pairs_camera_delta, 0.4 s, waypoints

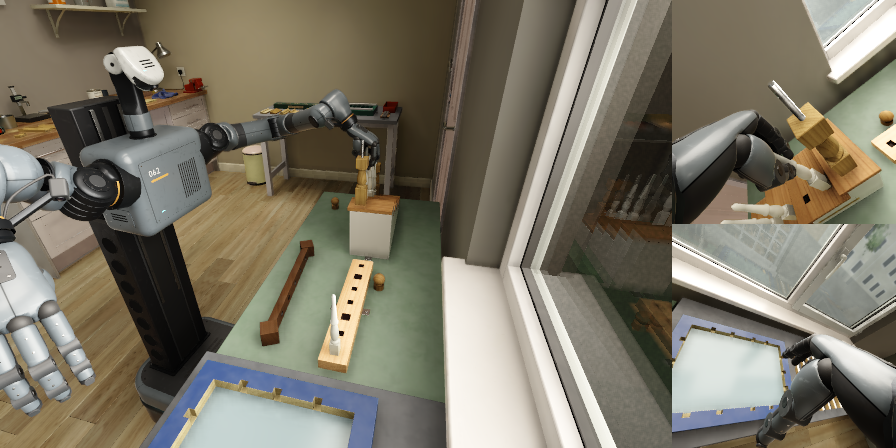R -324 148 394, 2 86 51, 71 34 -62, 96, tips 17 -13 122, 29 106 123, 6 107 125, -18 107 121. L 102 -200 1130, 5 86 51, -97 -9 25, 5, tips 17 -33 124, 24 -55 124, 6 -54 125, -14 -43 56. Base. Camera 703, -2 -86 -50

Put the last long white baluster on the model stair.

R: position x=+0 y=+0 z=+0 thumb thumb_x=+0 thumb_y=+0 thumb_z=+0 index index_x=+0 index_y=+0 index_z=+0 middle middle_x=+0 middle_y=+0 middle_z=+0 ring ring_x=+0 ring_y=+0 ring_z=+0 | L: position x=-4 y=+7 z=+1 rotation rx=+0.0 ry=+0.0 rz=+0.1 grip=-5 thumb thumb_x=+1 thumb_y=-12 thumb_z=-4 index index_x=+0 index_y=+3 index_z=-1 middle middle_x=+0 middle_y=+9 middle_z=-5 ring ring_x=+0 ring_y=+0 ring_z=+0 | base forward=+0 left=+0 turn_left=+0.0
